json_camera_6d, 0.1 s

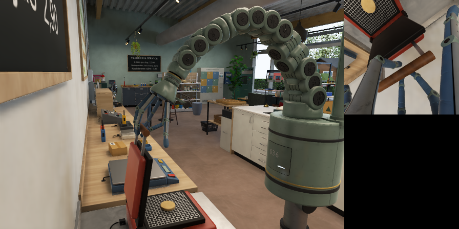R -107 62 772, -51 86 -2, -79 -48 -37, 7, tips 0 -8 192, 135 -44 169, 6 9 192, -6 9 192, -135 -44 169. Camera 1500, 1 -98 -18
{"arm": {"position": [-0.107, 0.062, 0.772], "rotation": [0.327, 0.175, -0.929, -0.794, -0.483, -0.370], "gripper": 0.007, "thumb": [0.000, -0.008, 0.192], "index": [0.135, -0.044, 0.169], "middle": [0.006, 0.009, 0.192], "ring": [-0.006, 0.009, 0.192], "little": [-0.135, -0.044, 0.169]}}

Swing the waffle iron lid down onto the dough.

{"arm": {"position": [-0.055, 0.072, 0.792], "rotation": [0.327, 0.170, -0.930, -0.836, -0.407, -0.368], "gripper": 0.000, "thumb": [0.000, -0.008, 0.192], "index": [0.139, -0.045, 0.164], "middle": [0.004, 0.005, 0.191], "ring": [-0.004, 0.005, 0.191], "little": [-0.139, -0.045, 0.164]}}
